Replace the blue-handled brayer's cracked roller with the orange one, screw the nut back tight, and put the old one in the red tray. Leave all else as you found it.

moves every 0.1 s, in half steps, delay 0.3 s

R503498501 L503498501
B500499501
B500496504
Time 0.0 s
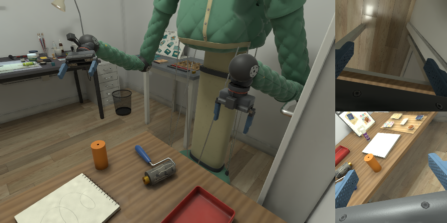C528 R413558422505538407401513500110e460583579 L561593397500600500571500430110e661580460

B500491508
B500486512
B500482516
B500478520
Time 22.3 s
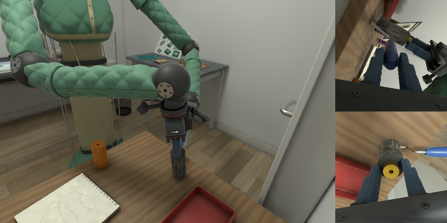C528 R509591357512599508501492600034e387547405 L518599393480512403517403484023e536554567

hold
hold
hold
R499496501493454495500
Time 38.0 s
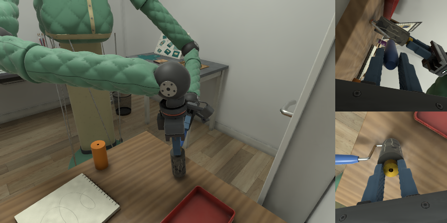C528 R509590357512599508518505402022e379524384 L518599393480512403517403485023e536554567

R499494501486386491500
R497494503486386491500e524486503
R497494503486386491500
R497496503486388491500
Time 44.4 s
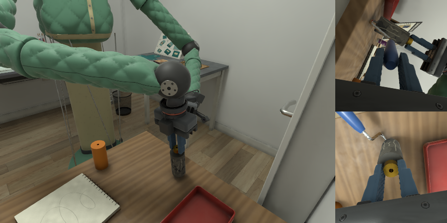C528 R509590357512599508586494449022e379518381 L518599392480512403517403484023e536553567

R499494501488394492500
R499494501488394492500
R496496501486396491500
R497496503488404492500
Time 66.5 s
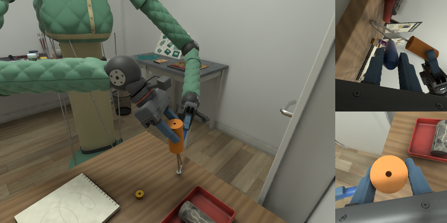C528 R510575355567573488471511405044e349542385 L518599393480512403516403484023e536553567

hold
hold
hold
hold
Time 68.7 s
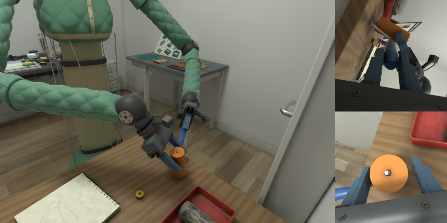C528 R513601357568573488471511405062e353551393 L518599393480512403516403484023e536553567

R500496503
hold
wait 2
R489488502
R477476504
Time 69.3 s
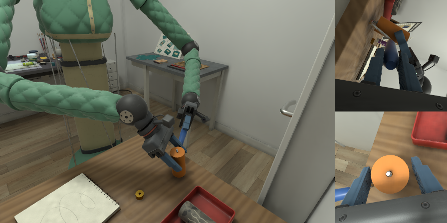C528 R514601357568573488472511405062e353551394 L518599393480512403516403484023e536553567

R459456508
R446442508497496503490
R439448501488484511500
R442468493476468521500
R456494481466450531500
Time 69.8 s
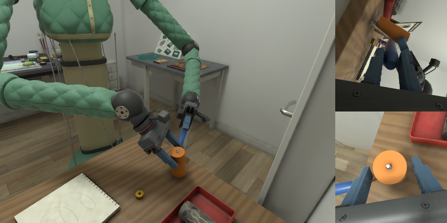C528 R508595358567573488471511405062e345549391 L518599393480512403516403484023e536553567

R470516476461438535500
R473524470461432538500
R472526469465430539500
R472524469470428538500
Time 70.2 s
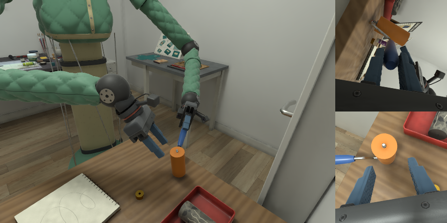C528 R498591356558581490497490401052e342537381 L518599393480512403516403484023e536553567

R472524472474426537500
R472522472478424536500
R473522473483424534500
R472524472485420535500
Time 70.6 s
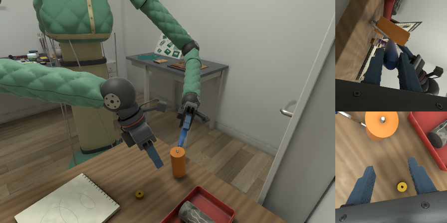C528 R493597349538592493551473418052e349524375 L518599393480512403516403484023e536553567

R473522473488422532500
R474518475494428529500
R477516478499438525500
R484510485500456518500
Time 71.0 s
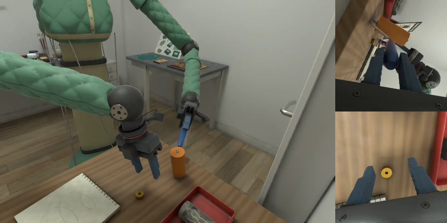C528 R488602344520598497588481456052e357517373 L518599393480512403516403484023e536554567

R489506491499470511500
R493498495500486506500
R494498500
R496496501500500500500
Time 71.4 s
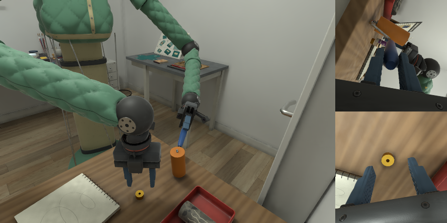C528 R484607339502600500600498501052e367513374 L518599392480512403516403484023e536553567

R497498503
hold
hold
R496506501500500500486
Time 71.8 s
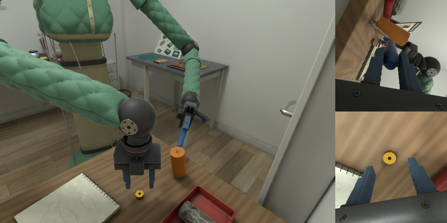C528 R484607338500600500600500505052e367513374 L518599392480512403516403484023e536554567

R496520501
R494536503
R496542504
R496538504
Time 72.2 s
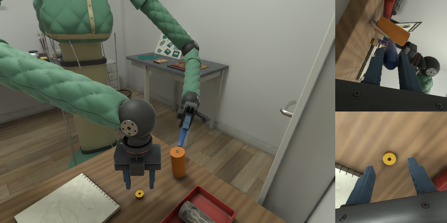C528 R484609338500600500600500505040e368514374 L518599393480512403516403484023e536553567

R496524501
R497510500
hold
hold
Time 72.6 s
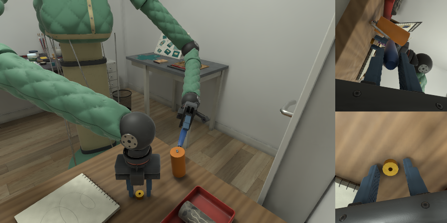C528 R483617339500600500600500505038e369517376 L518599393480512403517403484023e536553567

R496496501499500499462
hold
R497496500
hold
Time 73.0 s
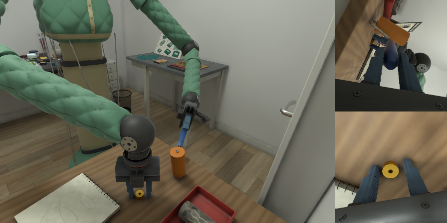C528 R483618339500600500600500505038e370518377 L518599393480512403516403484023e536553567

hold
hold
hold
hold
R497482503
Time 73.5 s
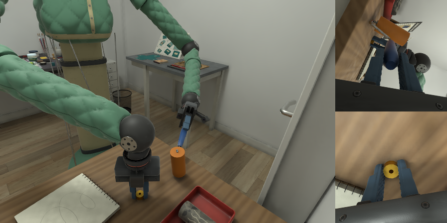C528 R483618338500600500600500505022e369518377 L518599393480512403517403484023e536553567

R500464503500498500500
R505436506501484499500
R511412512503466497500
R519392518505450493500
R531384526503436489500
R549398539502428487500
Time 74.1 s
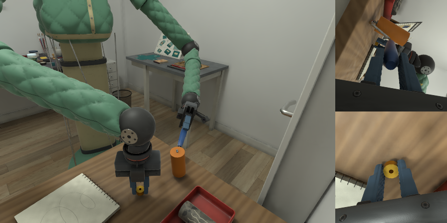C528 R484609339501600500599499512022e367512374 L518599393480512403516403484023e536553567

R569414553501424489500
R580442560501428489500
R578470557499440490500
R557488543499460493500
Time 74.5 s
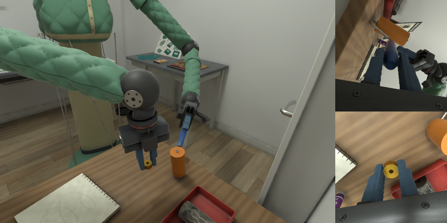C528 R491590344507600503586493550022e366505370 L518599393480512403516403484023e536553567

R535490527500476494500
R509494510500490497500
R500494506500496497500
hold
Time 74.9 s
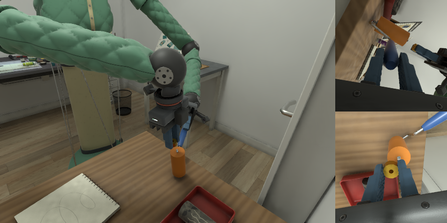C528 R507582355511599507555488582022e378502374 L518599393480512403517403484023e536553567

hold
hold
hold
R499510501
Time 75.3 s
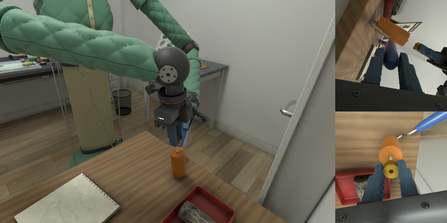C528 R508582356512599508552487584022e378502374 L518599392480512403516403484023e536554567

R497520503
R498528504497500500500
R499528501
R500524503
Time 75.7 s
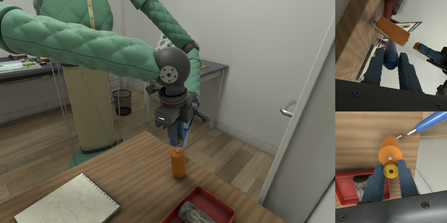C528 R509584357512599508552487584022e379503375 L518599393480512403517403484023e536553567

R499514501
R499506501
R499502501
hold
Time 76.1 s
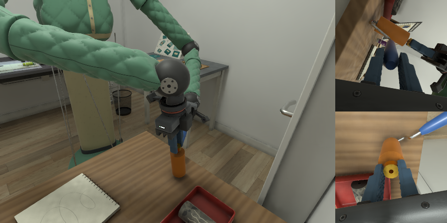C528 R509590357512599507553488584022e380506376 L518599393480512403516403484023e536553567

hold
R497500500505546503500
R497500500511592506500e518524517
R497500500514612506500
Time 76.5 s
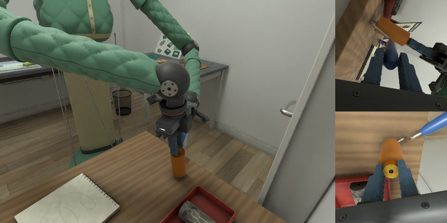C528 R509590357512599507552488584022e380506376 L518599393480512403517403484023e536554567

R497500503514616506500
R497500500514614506500
R499500501514618506500
R497500500514614506500
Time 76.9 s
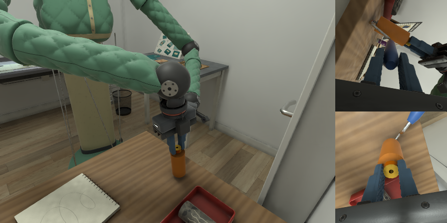C528 R509590357512599507591486538022e380509377 L518599392480512403516403484023e536553567

R499500501514616506500
R497500500514616506500
R497500500514616506500
R496500501514616506500
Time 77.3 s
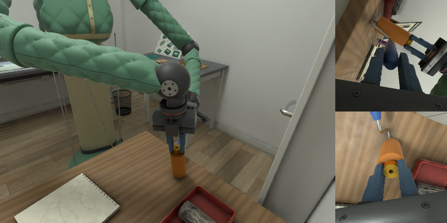C528 R509590357512599507590492458022e380511378 L518599392480512403516403484023e536553567

R496500501514616506500e515528519
R496500501514616506500
R499500501514614506500
R499500501514616506500
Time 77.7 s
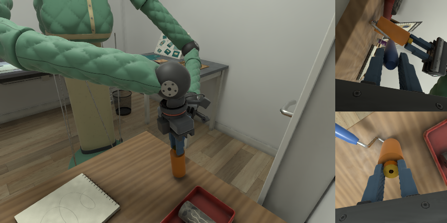C528 R509590357512599507529503404022e379515379 L518599392480512403516402485023e536553567

R499500501514614506500
R497500503514614506500
R497500503515616508500
R497500503515616508500
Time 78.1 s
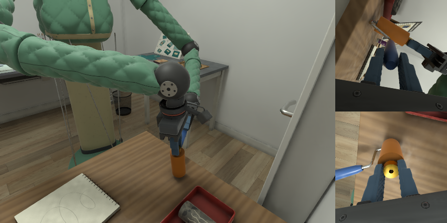C528 R509590357512599507451512414022e379519381 L518599392480512403516403485023e536554567

R497500503515618508500
R497500503514616506500e520530525
R497500503514614506500
R499500501514614506500
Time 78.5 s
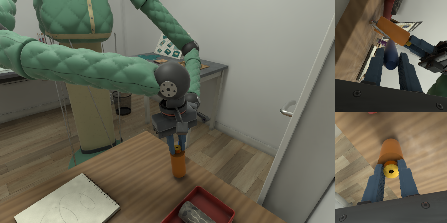C528 R509590357512599507406514469022e379521382 L518599392480512403516403485023e536553567

R499500501515616508500
R499500501514616506500
R499502501514610506512
R497502503508568503500
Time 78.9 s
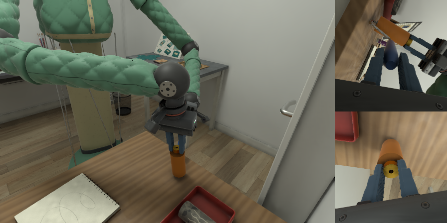C528 R509590357512599507413507550022e379527386 L518599393480512403516403485023e536554567

R499500501503530500500
hold
R496496501
hold
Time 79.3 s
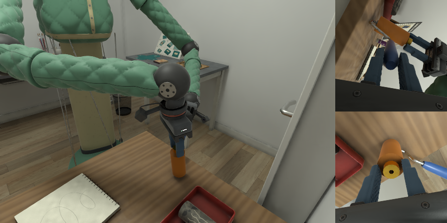C528 R509591357512599507465497594034e380531389 L518599393480512403516403484023e536554567

hold
hold
R499496501495454497500
R499496501489408494500
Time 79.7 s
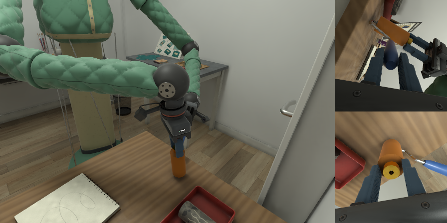C528 R509591357513599507468498595034e380532389 L518599393480512403516403484023e536554567

R497494500485388492500
R497494500485386492500
R496496501485384492500
R497496500486386491500
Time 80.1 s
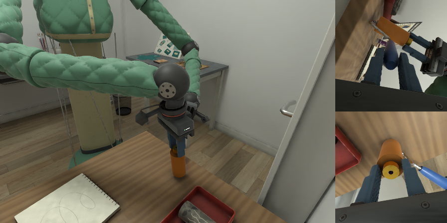C528 R509591357512599507433503574034e379528386 L518599393480512403516403484023e536554567

R497496503486386491500
R496496501485386492500e520484498
R497496500485386492500
R497498503488386492500
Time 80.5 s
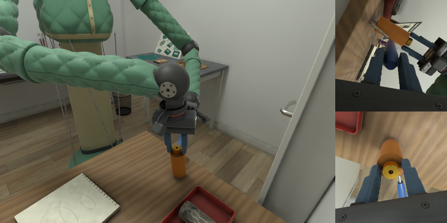C528 R509591357513599507401513500034e379523383 L518599393480512403516403484023e536554567

R499494501486386491500
R499494501485386492500
R497496500485386492500
R497496503486388491500
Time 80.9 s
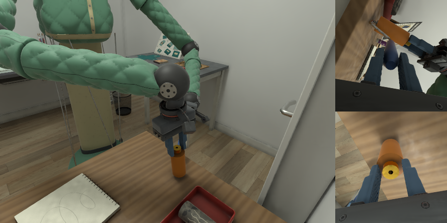C528 R509591357512599507433514427034e379519381 L518599393480512403516403484023e536554567

R496496501486386491500
R497496503485386492500
R497496500485384492500
R499494501485384492500
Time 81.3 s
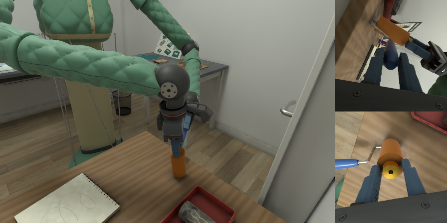C528 R509591357513599507509506401034e379515379 L518599393480512403516403484023e536554567

R499496501486386491500e521496508
R497498503488388492500
R496498501486386494500
R496496501485388492500
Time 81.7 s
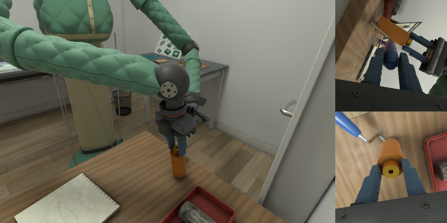C528 R509591357513599506579494439034e379511378 L518599393480512403516403484023e536554567

R497494500485384492500
R497496500485384492500
R499496501486384491500
R497498503488392492500
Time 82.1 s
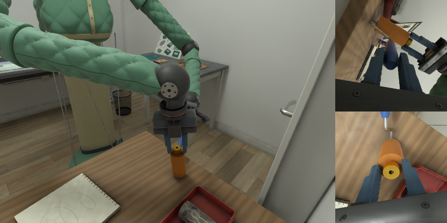C528 R509591357512599507598487517034e380509377 L518599393480512403516403485023e536554567

R496496501490434495500
R499494501496474498500
hold
R497496503500500500466
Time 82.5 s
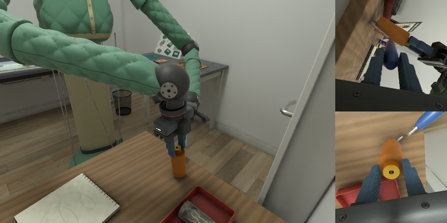C528 R509591357512599507557487581034e380506376 L518599393480512403516403484023e536554567

R496496501
hold
hold
hold
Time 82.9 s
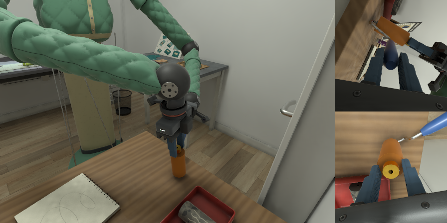C528 R509591357512599507552488584034e380506376 L518599393480512403516403484023e536554567

hold
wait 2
R497496500505546503500
R497496500512592505500
R499496501514614506500e518526517
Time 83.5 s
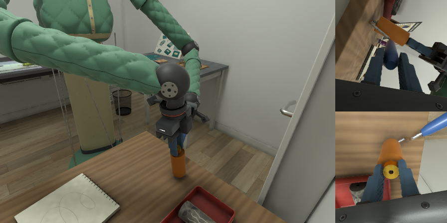C528 R509591357512599507552488584023e380506376 L518599393480512403516403484023e536554567

R497496503514612506500
R497498503514614506500
R496498501514614506500
R497498500515612508500
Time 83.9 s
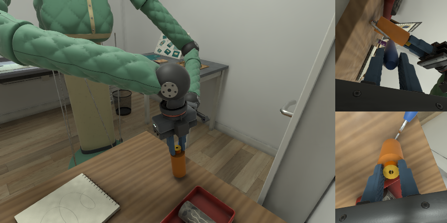C528 R509591357512599507595487527023e380509377 L518599393480512403516403485023e536554567

R497498500515614508500
R499498501514614506500
R497498503514616506500
R496498501514614506500
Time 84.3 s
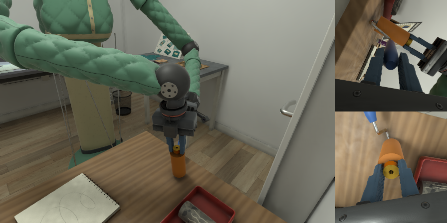C528 R509591357512599507585494448023e380512378 L518599392480512403516403484023e536554567

R496498501514616506500
R499498501515616508500
R499498501514614509500 L497496503501500501500
R499498501512614508500e519524521
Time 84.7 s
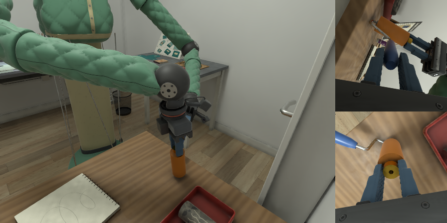C528 R509591357513599507519505402023e379515379 L518599392480512403516402485023e536554567

R497498503512612508500
R496498501514612506500
R496498501515616508500
R497498500515616508500
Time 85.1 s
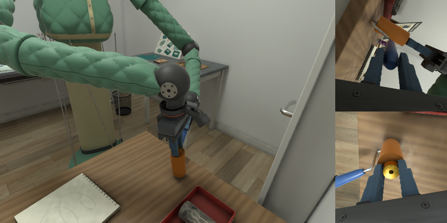C528 R509591357512599507442513420023e379519381 L518599393480512403517403484023e536553567

R499498501514616509500
R499498501514616506500
R499498501514616506500
R497498500514614506500e520528525
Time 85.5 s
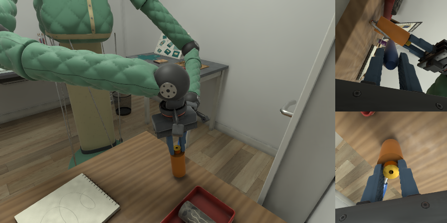C528 R509591357512599507401513490023e379522383 L518599393480513403517403484023e536553567

R496498501514612506500
R496498501514612506500
R499498501514604506511
R499498501510568505500
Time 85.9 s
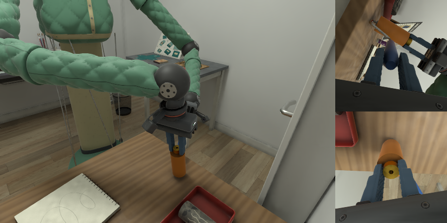C528 R509591357512599507426505567023e379528386 L518599393480512403516403484023e536554567

hold
hold
hold
hold
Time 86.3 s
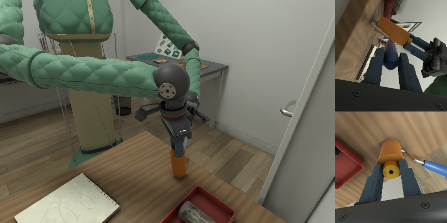C528 R509591357512599507468497595034e380531388 L518599393480512403517403484023e536553567

R496496501493454495500
R497496500488410492500
R497494500485388492500
R499494501485388492500
R497496503485386492500
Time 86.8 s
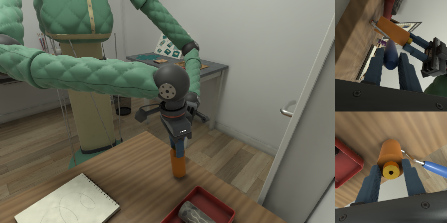C528 R509592357512599507448501585034e379529387 L518599393480512403517403484023e536553567

R497494500486386491500
R496496501486384491500
R497496500485386492500
R499496501485386492500e521484503
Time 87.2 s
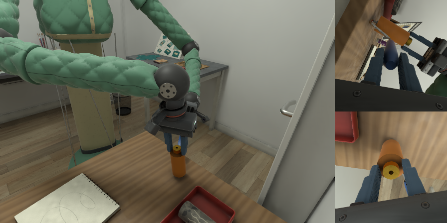C528 R509591357512599507403511521034e379524384 L518599393480512403517403484023e536553567

R497496503485386492500
R497496503486388491500
R497494500486386491500
R497496500486386494500
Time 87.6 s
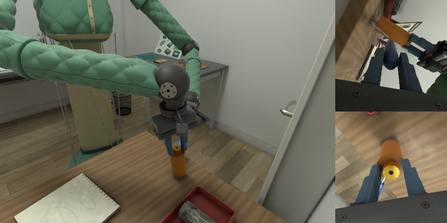C528 R509591357512599507420514442034e379520382 L518599393480512403517403484023e536553567

R497496503485384492500
R499496501485386492500
R496496501486386491500
R497496503486388491500
